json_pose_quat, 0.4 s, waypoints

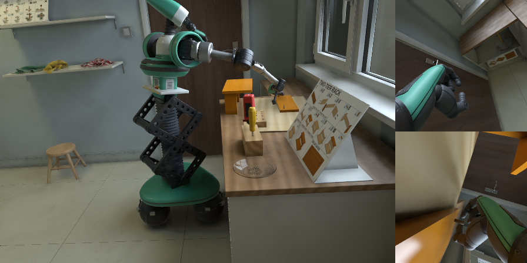R 674 -262 779, 86 19 -48, -21 98 0, 8, tips 17 30 106, 18 63 108, 7 44 68, -10 41 59, -22 40 53. L 467 342 1093, 3 18 -98, -97 25 2, 7, tips 17 -31 106, 18 -63 108, 7 -43 74, -10 -40 66, -21 -39 59. Base. Camera -723 -1641 1291, 45 82 -36, 86 -51 -9
{"right": {"position": [0.674, -0.262, 0.779], "rotation": [0.507, -0.091, 0.855, 0.055], "gripper": 0.008, "thumb": [0.017, 0.030, 0.106], "index": [0.018, 0.063, 0.108], "middle": [0.007, 0.044, 0.068], "ring": [-0.010, 0.041, 0.059], "little": [-0.022, 0.040, 0.053]}, "left": {"position": [0.467, 0.342, 1.093], "rotation": [0.066, -0.608, 0.789, 0.062], "gripper": 0.007, "thumb": [0.017, -0.031, 0.106], "index": [0.018, -0.063, 0.108], "middle": [0.007, -0.043, 0.074], "ring": [-0.010, -0.040, 0.066], "little": [-0.021, -0.039, 0.059]}, "base": [0.000, 0.000, 0.000]}

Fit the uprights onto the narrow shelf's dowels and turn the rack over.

{"right": {"position": [0.653, -0.266, 0.799], "thumb": [0.017, 0.031, 0.106], "middle": [0.007, 0.043, 0.074], "ring": [-0.010, 0.040, 0.065], "little": [-0.022, 0.040, 0.058]}, "left": {"index": [0.017, -0.063, 0.108]}}
